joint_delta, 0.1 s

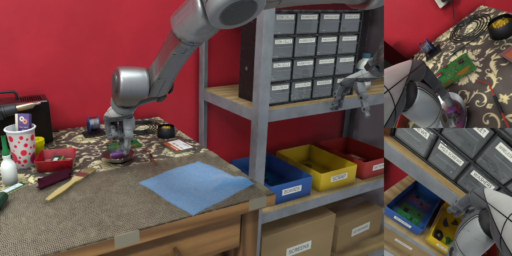R joints -7 -5 -63 129 -41 -104 40, 337 17 841, 0 0 -100, 100 0 0, 104, tips 9 -10 133, 25 112 135, 7 113 135, -11 113 131. L joints 7 89 -45 86 85 -15 8, 486 723 780, 0 0 -100, -100 -9 0, 6, tips 16 -33 134, 18 -61 135, 7 -49 68, -12 -46 61. Torso joints 720. Camera -456 985 1148, 85 -43 -30, -45 -89 0

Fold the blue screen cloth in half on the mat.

L500500500500500500500508t499504500i499491500m500500506r500501506
